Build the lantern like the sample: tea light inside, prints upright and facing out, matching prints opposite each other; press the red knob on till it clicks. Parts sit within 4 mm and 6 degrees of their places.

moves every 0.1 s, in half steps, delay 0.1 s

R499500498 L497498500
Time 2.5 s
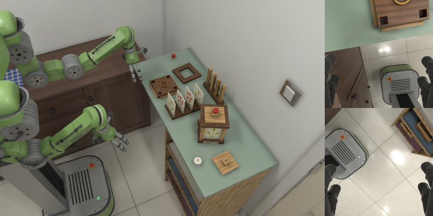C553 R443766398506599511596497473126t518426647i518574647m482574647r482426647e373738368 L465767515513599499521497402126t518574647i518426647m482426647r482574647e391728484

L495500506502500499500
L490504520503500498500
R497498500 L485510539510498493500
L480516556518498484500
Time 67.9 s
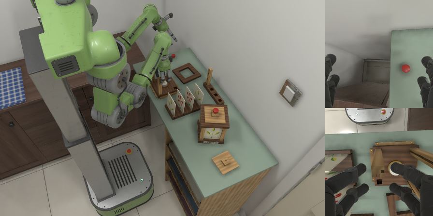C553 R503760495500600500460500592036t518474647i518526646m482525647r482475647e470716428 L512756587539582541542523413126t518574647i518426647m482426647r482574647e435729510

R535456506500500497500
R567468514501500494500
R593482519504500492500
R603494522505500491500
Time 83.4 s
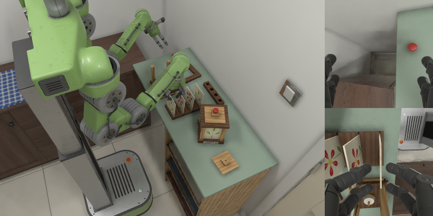C553 R516761465489599510409494459021t518482646i518519647m482519646r482482647e472716403 L498757582532582547541532415126t518574647i518426647m482426647r482574647e432730495

hold
hold
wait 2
R499500496
hold
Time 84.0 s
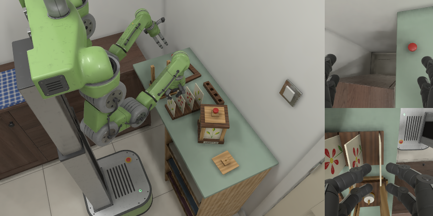C553 R516760465489599510409494459021t518482646i518519647m482519646r482482647e472715403 L498757582532582547541532415126t518574647i518426647m482426647r482574647e432730495

hold
R498498497
hold
R498500497
R495510496
R494522495
R494532495
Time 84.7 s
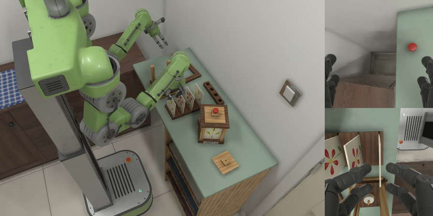C553 R516761465489599510409494459021t518482646i518519647m482519646r482482647e472716403 L498757582532582547541532415126t518574647i518426647m482426647r482574647e432730495

R495538496
R495534496503502500500
R498526497
R499514496
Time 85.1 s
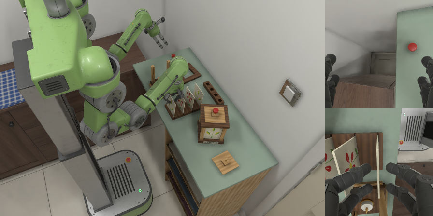C553 R515768465489599510409494459021t518482646i518519647m482519646r482482647e471720401 L498757582532582547541532415126t518574647i518426647m482426647r482574647e432730495

hold
hold
hold
R499500498t500504500i500494499m500496500r500505500
hold
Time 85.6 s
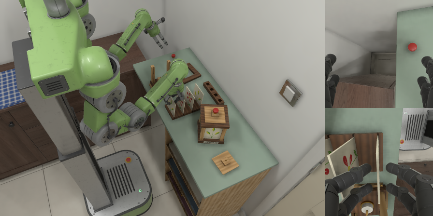C553 R515770465489599511409494460021t518482646i518519647m482519646r482482647e470721401 L498757582532582547541532415126t518574647i518426647m482426647r482574647e432730495

Rt500504501i500494500r500505500
Rt500504500i500495500m500496500r500505500
Rt500505500i500496500m500496500r500505500
Rt500505500i500495500m500496501r500505500
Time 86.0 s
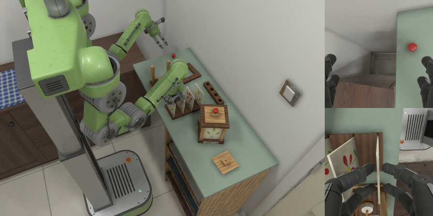C553 R515770465489599511409494460008t518487647i518512647m482514646r482488647e470721401 L498757582532582547541532415126t518574647i518426647m482426647r482574647e432730495

Rt500505500i500495500m500496500r500505500
Rt500505500i500495500m500495500r500505500
Rt500505500i500498500m500494500r500505500
Rt500500499i500500499r500501500
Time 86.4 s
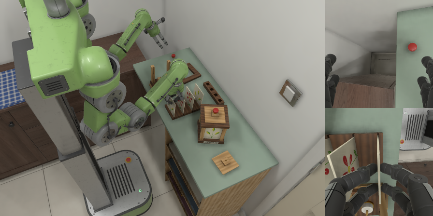C553 R515770465489599511409494460000t518492647i518509647m482510647r482492647e470721401 L498757582532582547541532415126t518574647i518426647m482426647r482574647e432730495

Rt500508496i500487494m500490495r500511494
Rt500523487i500466479m500469480r500532479
Rt500535475i500453461m500456462r500546460
Rt500537471i500451454m500453456r500549454
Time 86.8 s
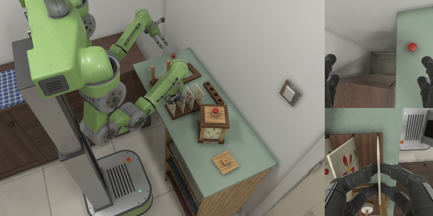C553 R515770465489599511409494460000t518494646i518507646m482507646r482494646e470721401 L498758582532582547541532415126t518574647i518426647m482426647r482574647e432730495

R499490498m500453457r500548455
R499476498
R500460500t500535473r500547456
R503450500
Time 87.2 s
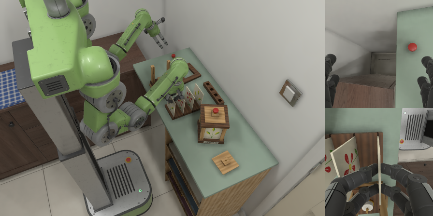C553 R515767465489599511409495460000t518495645i518507646m482507645r482495646e471720401 L498757582532582547541532415126t518574647i518426647m482426647r482574647e432730495

R505436506
R505420516
R504406528500500497500
R498400534
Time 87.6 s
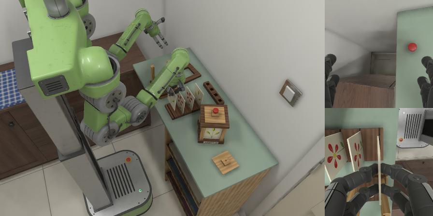C553 R516753467489599511409495460000t518495645i518507646m482507645r482495646e473714404 L498757582532582547541532415126t518574647i518426647m482426647r482574647e432730495

R487404543
R477412553502500499500
R467426566
R457444576503500498500
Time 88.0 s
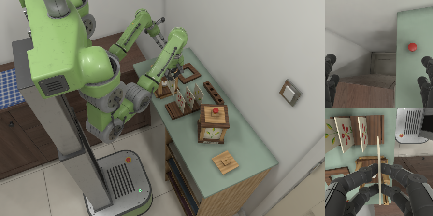C553 R513734477491599511409496460000t518495645i518507646m482507645r482495646e476702411 L498757582532582547541532415126t518574647i518426647m482426647r482574647e432730495

R448462583e497476555
R441478584502500496500e491480555
R438488580e485478549 Le500500500
R438496573e483488543
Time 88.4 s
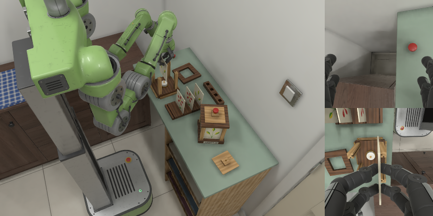C553 R502727495493599512409499460000t518495645i518507646m482507645r482495646e475696422 L498758582532582547541532415126t518574647i518426647m482426647r482574647e432730495

R449506555504500499500e486498534
R469518532e491510517
R486518511e496516508 Le502500503
R494510499
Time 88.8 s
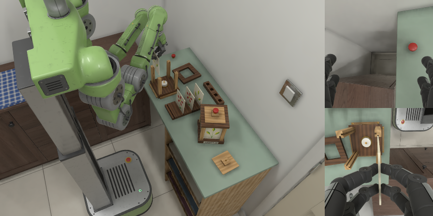C553 R494729506494599513409500460000t518495645i518507646m482507645r482495646e472694429 L497758582532582547541532415126t518574647i518426647m482426647r482574647e432730495

hold
hold
hold
R500502500498500501500
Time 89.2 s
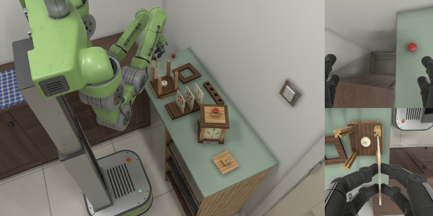C553 R493730506494599514409500460000t518495645i518507646m482507645r482495646e472696429 L498757582532582547541532415126t518574647i518426647m482426647r482574647e432730495

R504506502497498502500
R503508500
R502508499
R499510496
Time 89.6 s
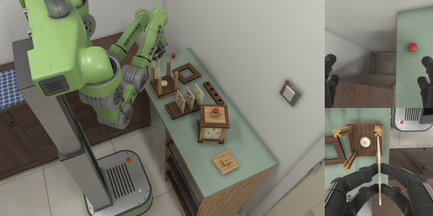C553 R494732506492599512409498459000t518495645i518507646m482507645r482495646e473695431 L498758582532582547541532415126t518574647i518426647m482426647r482574647e432730495

R499512496
R499514496
R498512497
hold
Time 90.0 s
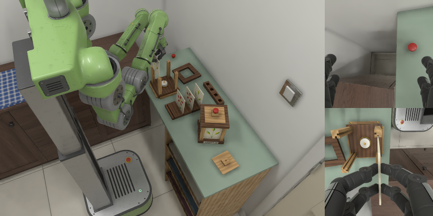C553 R494734506492599512409498459000t518495645i518507646m482507645r482495646e473697430 L498757582532582547541532415126t518574647i518426647m482426647r482574647e432730495

R498502497
hold
hold
R499512496
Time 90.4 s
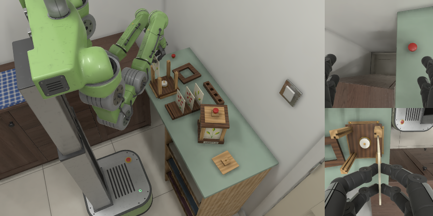C553 R494735506492599512409498459000t518495645i518507646m482507645r482495646e473698430 L498758582532582547541532415126t518574647i518426647m482426647r482574647e432730495

R499528496
R500548497
R499560498
R499568498
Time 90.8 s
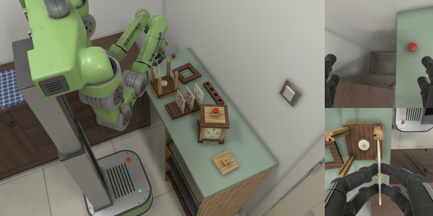C553 R494743506492599512409498459000t518495645i518507646m482507645r482495646e472701430 L498757582532582547541532415126t518574647i518426647m482426647r482574647e432730495

R498568497
R499568496
R499562496
R499550496
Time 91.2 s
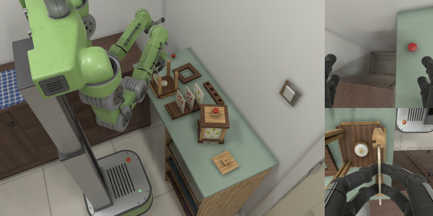C553 R494757506492599512409498459000t518495645i518507646m482507645r482495646e472709428 L498757582532582547541532415126t518574647i518426647m482426647r482574647e432730495

R498534497
R498524497
R499518498
Rm500453456r500547457
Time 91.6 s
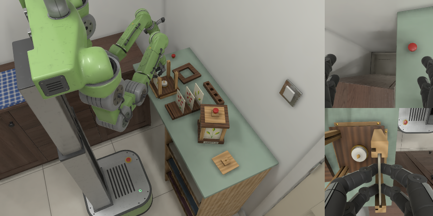C553 R494764506492599512409498459000t518495645i518507646m482507645r482495646e471713427 L498757582532582547541532415126t518574647i518426647m482426647r482574647e432730495

hold
R499500496
hold
Rt500528481i500459469m500461470r500539470
Rt500510495i500484493m500484493r500515493
Rt500499500i500500501m500500501r500500501
Rt500499500i500501500m500501500r500499500
Rt500499499i500501499m500501499r500499499
